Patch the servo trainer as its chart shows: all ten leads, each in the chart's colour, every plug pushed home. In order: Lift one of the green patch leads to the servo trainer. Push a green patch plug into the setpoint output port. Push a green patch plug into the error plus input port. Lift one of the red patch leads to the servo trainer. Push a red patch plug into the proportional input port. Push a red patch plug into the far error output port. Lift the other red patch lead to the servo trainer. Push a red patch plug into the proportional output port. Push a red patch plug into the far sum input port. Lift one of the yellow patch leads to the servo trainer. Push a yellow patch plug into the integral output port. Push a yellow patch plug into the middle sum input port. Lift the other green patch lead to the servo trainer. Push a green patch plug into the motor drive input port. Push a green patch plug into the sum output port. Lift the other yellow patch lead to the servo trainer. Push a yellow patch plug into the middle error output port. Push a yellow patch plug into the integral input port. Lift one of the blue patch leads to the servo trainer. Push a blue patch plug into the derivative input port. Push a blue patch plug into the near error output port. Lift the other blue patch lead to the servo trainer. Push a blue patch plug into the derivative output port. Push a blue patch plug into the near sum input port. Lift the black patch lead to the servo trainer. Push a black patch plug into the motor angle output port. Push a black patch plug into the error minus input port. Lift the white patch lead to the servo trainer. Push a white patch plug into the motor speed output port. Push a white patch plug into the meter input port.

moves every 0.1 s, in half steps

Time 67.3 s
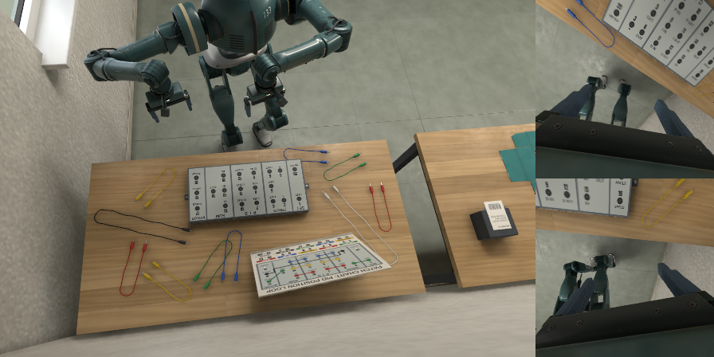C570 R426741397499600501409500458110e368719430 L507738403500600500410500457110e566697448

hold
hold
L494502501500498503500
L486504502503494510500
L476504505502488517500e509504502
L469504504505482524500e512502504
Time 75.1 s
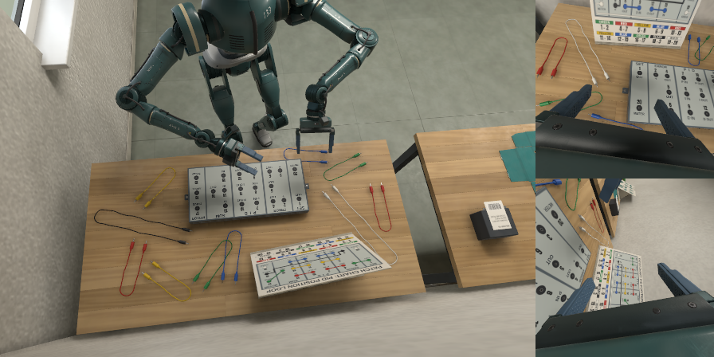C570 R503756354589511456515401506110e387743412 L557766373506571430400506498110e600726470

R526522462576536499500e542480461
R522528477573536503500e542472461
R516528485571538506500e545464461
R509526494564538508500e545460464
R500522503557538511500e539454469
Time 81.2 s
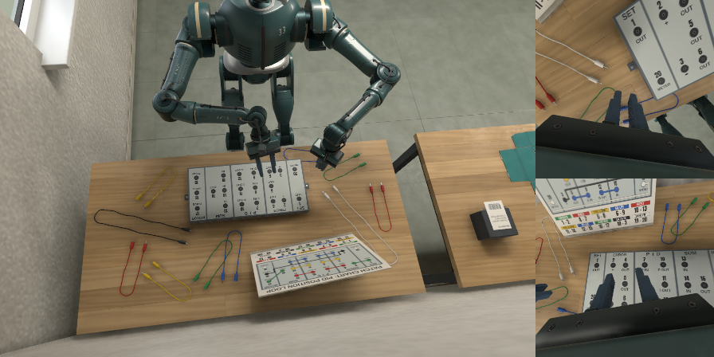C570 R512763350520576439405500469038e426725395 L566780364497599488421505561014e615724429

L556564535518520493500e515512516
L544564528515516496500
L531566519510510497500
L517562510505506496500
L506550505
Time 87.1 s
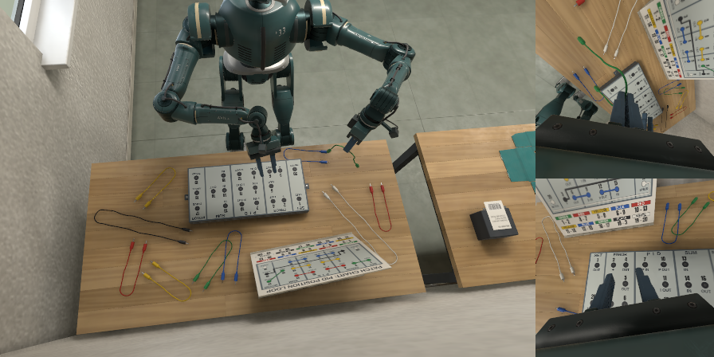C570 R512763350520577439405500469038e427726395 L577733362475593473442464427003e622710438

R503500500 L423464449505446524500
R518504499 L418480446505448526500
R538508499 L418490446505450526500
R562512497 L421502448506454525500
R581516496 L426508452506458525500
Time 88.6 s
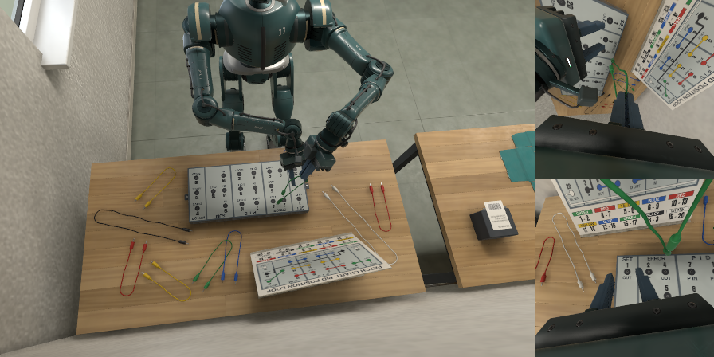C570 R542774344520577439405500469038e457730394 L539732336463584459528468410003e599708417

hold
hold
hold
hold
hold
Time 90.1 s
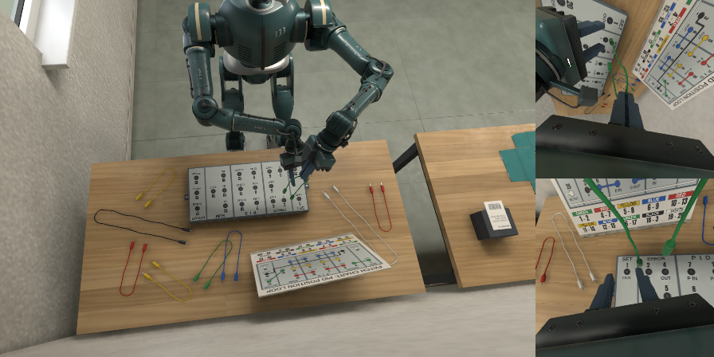C570 R541774344520576439405500469038e457730394 L539732336463584459528468409003e599708417

hold
hold
hold
hold
hold
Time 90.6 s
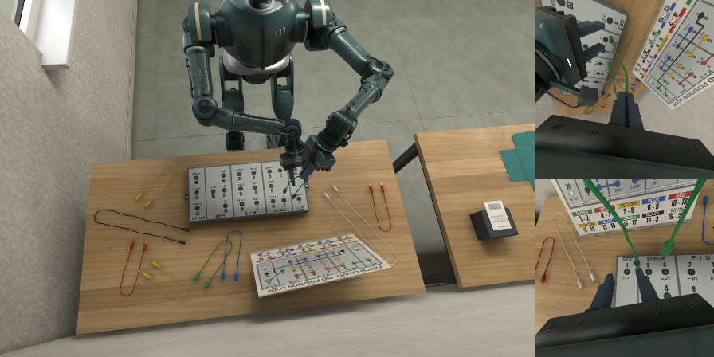C570 R541774344520576439405500469038e457730394 L539732336463584459528468409003e599708417

hold
hold
hold
hold
hold
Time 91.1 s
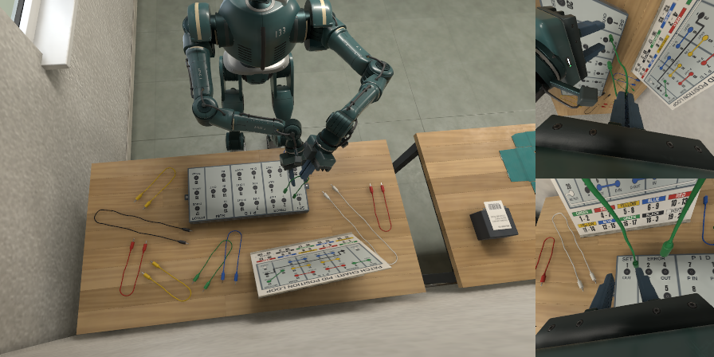C570 R541774344520576439405500469038e457730394 L539732336463584459528468409003e599708417

hold
hold
hold
R484514485500500500496
R469530471500500500492
R477538465 L498500499
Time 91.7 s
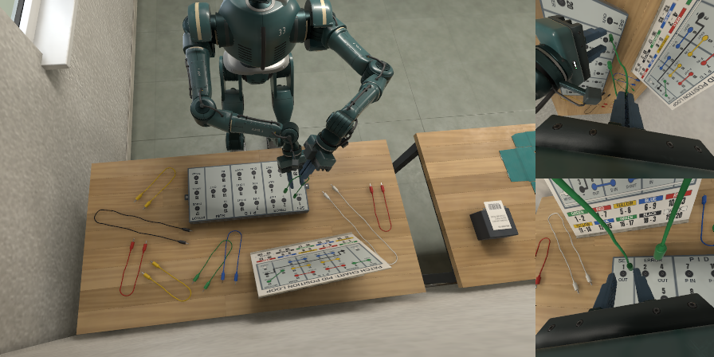C570 R538777341520577439405500469030e455732394 L539732336463584459528468409003e599708417

R495538466
R507538470
R509538472
R506522482
R502508494
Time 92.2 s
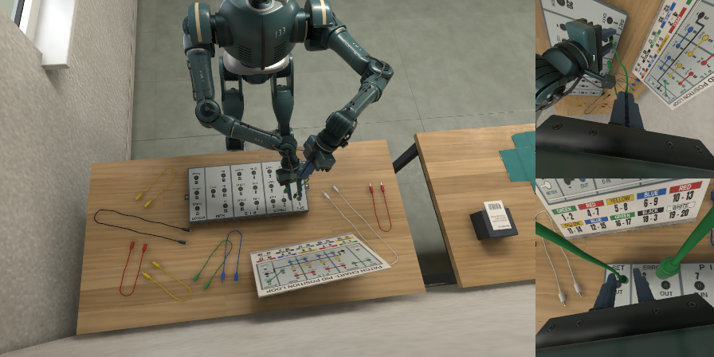C570 R539786334520577439405500469030e458737396 L539732336463584459528468409003e599708417

hold
R500500500500500500470
hold
hold
hold
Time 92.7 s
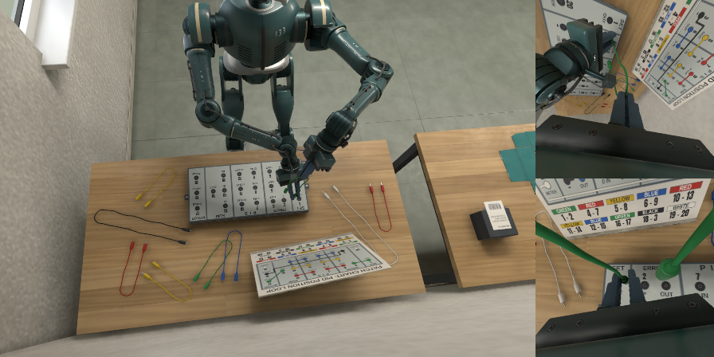C570 R538786334520577439405500469013e458737396 L539732336463584459528468409003e599708417

hold
hold
hold
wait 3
R512510504 L507514500
R525520506503500500500 L513526502
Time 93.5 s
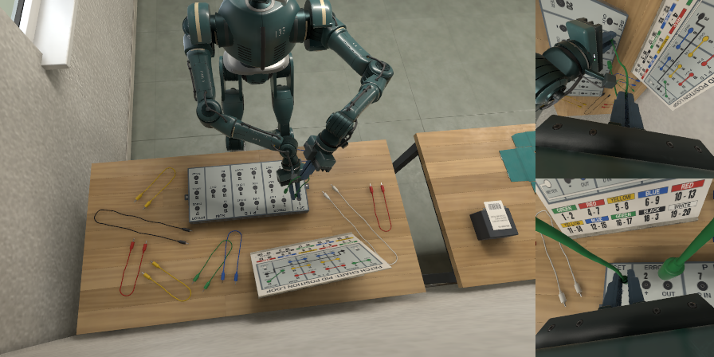C570 R540787334520577439405500469012e459737396 L539734336464584459528468409003e600709418

R531526509 L516534505
R528524506 L515532504
R516524505e521504506 L515532504
R506520502 L514534505
R500518500 L515534504
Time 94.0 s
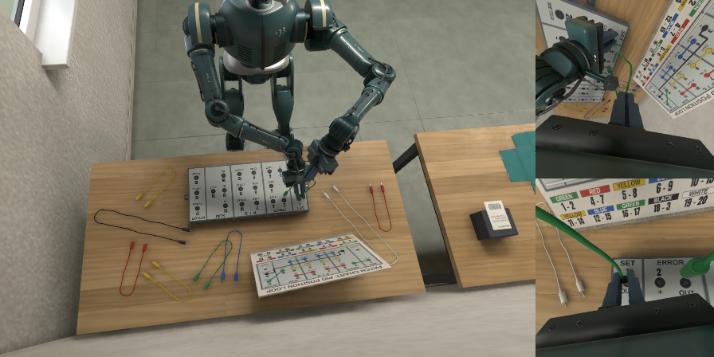C570 R545793335520577440405500469012e466739398 L544743338463584459528468410003e604714420

R502518501 L515530504
R500512500 L508518503
hold
hold
hold
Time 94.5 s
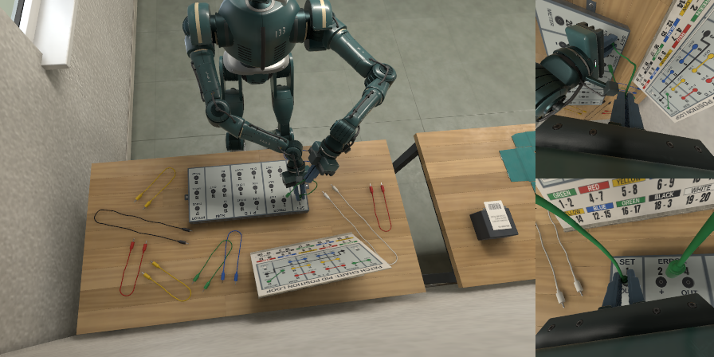C570 R545795335520577439405500469012e466740398 L545746338463584459528468410003e606716421

hold
hold
hold
R499512502
R497522500
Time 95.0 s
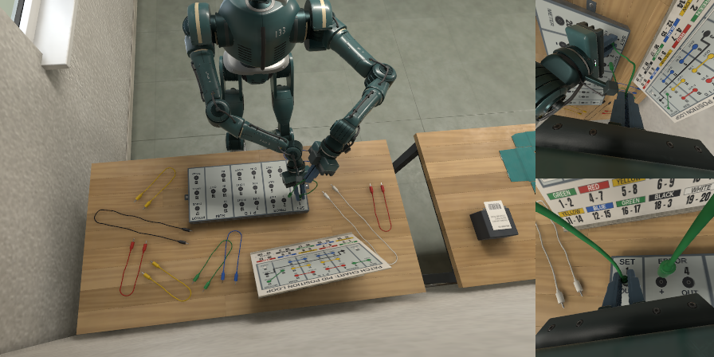C570 R545796335520577439405500469012e466741399 L545746338464584459528468410003e606716421

R497528500
R497530500
hold
R497522500
hold
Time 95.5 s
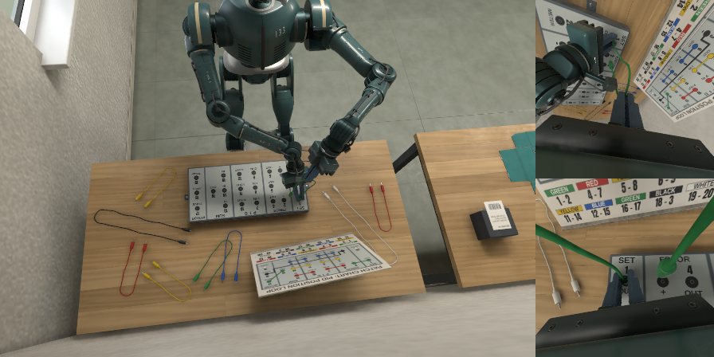C570 R545798335521576439405500469012e466742399 L545746338464584459528468410003e606716421

hold
hold
hold
R497512500
R497506500504500501518
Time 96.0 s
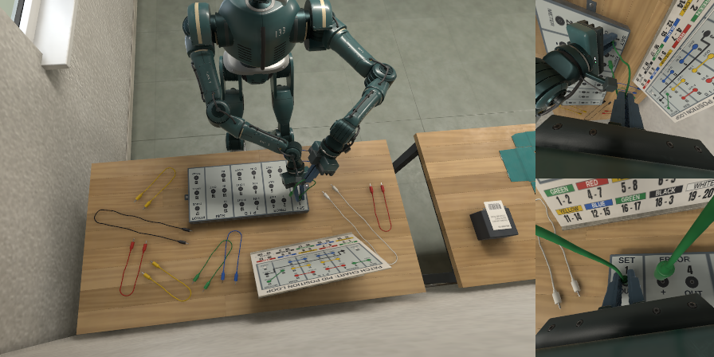C570 R545798335521576439405500469012e466742399 L545746338464584459528468410003e606716421

R497504500
R497500500502500501500
hold
R500496503
R498488509
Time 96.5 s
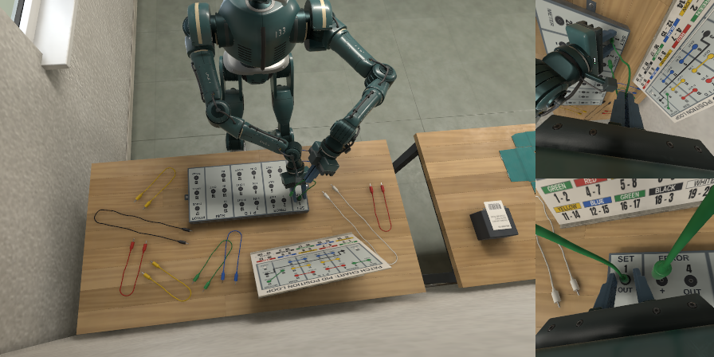C570 R544798336520578440405500469030e466742399 L545746338463584459528468409003e606716421

R494476518500500500508
R487462528 L496502499
R479450532 L490502497
R470442530498500499500e452470484 L482504497
R461438525 L480504497
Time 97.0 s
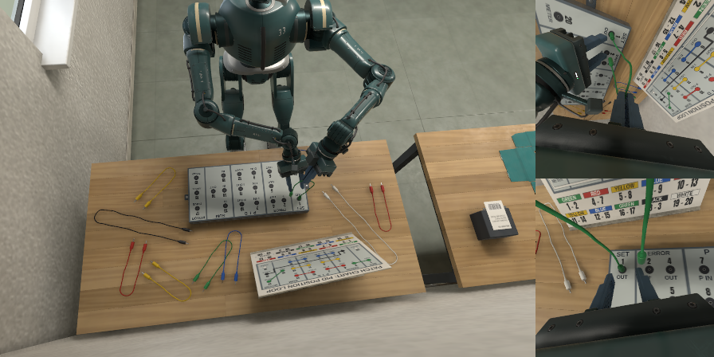C570 R539785343521577439405500468038e457737396 L542746337463584459528468409003e604716420

R451436518 L477506498
R446436512 L477506498
R451446505499500502500 L481504496
R459460501 L487502498
R471474498 L493500500
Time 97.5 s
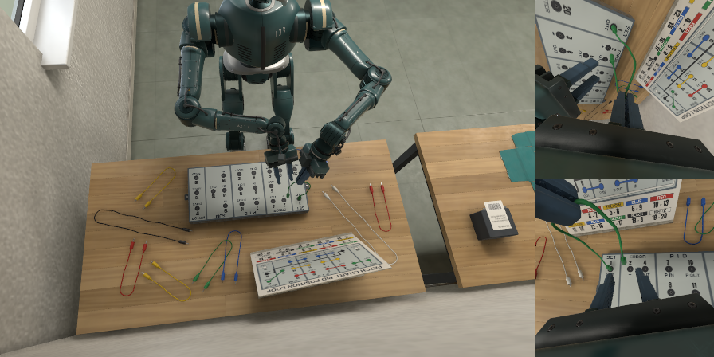C570 R528772346521576439405500468038e443730394 L538747337464584459528468409003e601716418

R484488495
hold
hold
hold
hold
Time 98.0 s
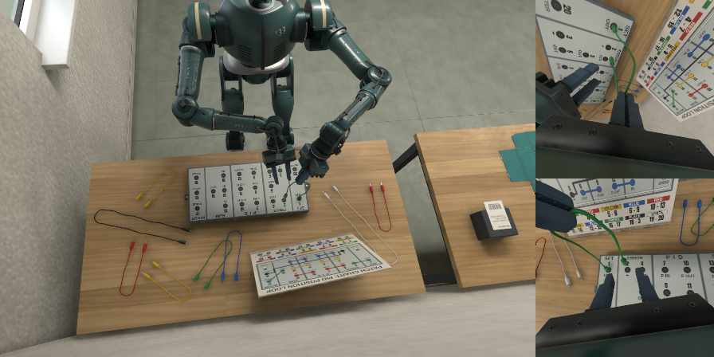C570 R526770345520577439405500468038e441730394 L537747337463584459528468409003e601716418

hold
hold
hold
hold
hold
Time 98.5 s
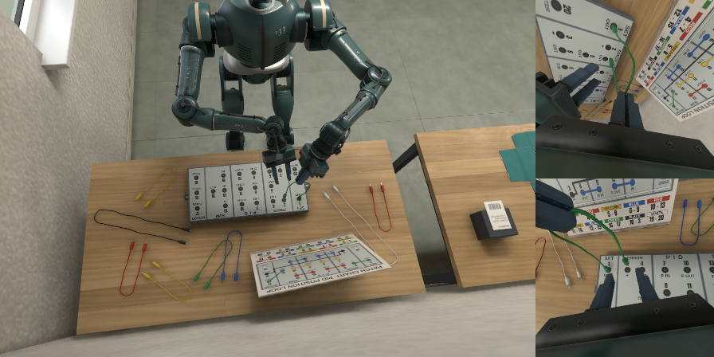C570 R526770345520577439405500468038e441730394 L537747337463584459528468409003e601716418

hold
hold
R503516482500500500496e508498499
R508534463500500500492
R510540457
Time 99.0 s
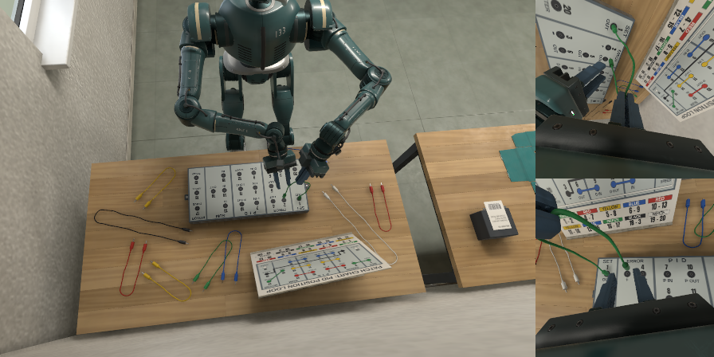C570 R527775340520577439405500469030e443730394 L537747337464584459528468409003e601716418

R511538463
R510538467
R509536472
R505522484
hold
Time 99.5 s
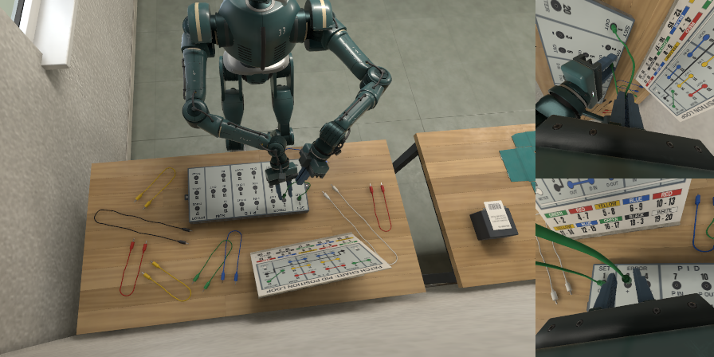C570 R529783333520577439405500469030e448735394 L537747337464584459528468409003e601716418

hold
R500500500500500500470
hold
hold
hold
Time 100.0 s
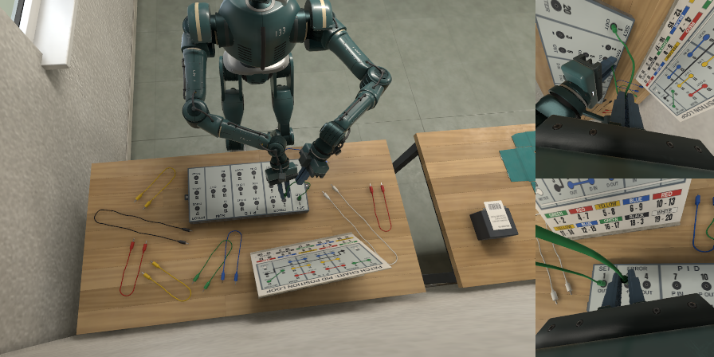C570 R529783333520577439405500468012e448735394 L537747337463584459528468409003e601716418

hold
hold
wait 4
R502516501 L502518494
R503532502501500498500 L503534490
R504542501 L502542487
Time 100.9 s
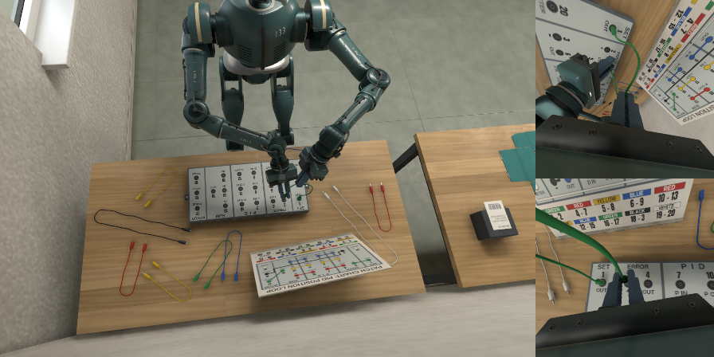C570 R529787333521577439405501468011e448737395 L538752335464584459528468409003e601718417

R504540501501500498500 L502540487e495512496
R503530502 L502538487
R500524503 L504538488
R500520500 L503540490
R500518500 L503538490
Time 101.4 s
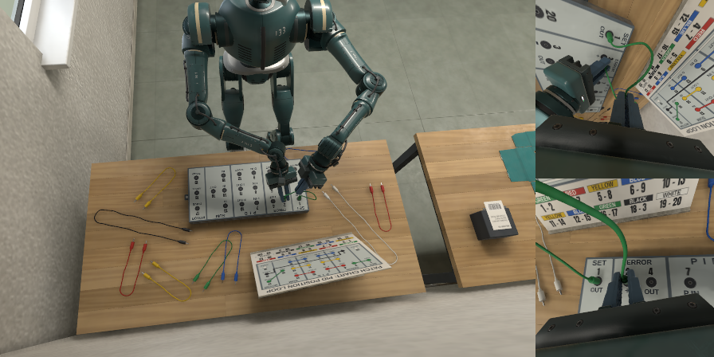C570 R530794333521577439405501469011e450741396 L539762332464584459528468409003e600722417

R500510500 L502524494
hold
L501500498
L501500498
hold
R500506500
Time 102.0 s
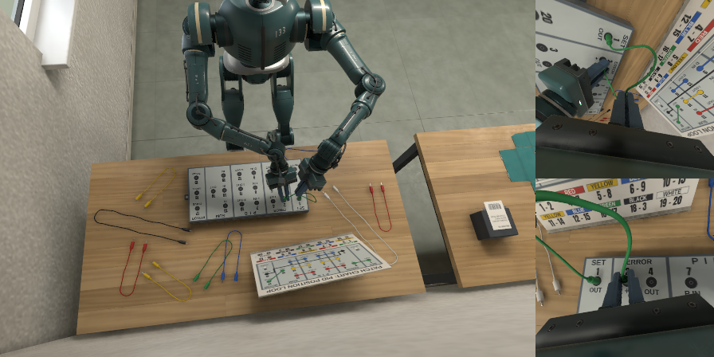C570 R530795333521577439405501468011e450741396 L539764331464584459528468410003e599724416

R499512502
R499520502
R497528500
R499530502e503506502
hold
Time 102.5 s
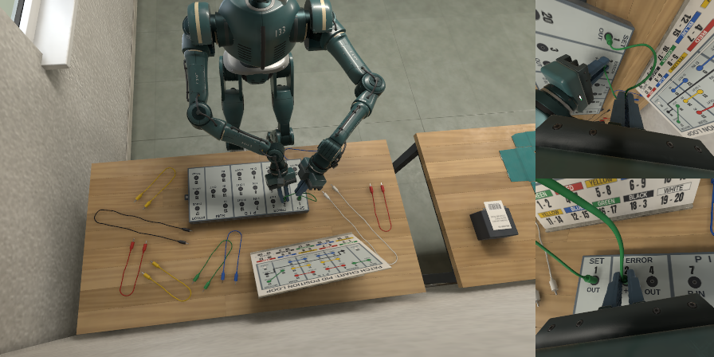C570 R529798334521576438405501468012e450742396 L539764332464584459528468410003e599724416

R497522500
hold
hold
R497512500
R497504500504500501519 L500502497502500501517
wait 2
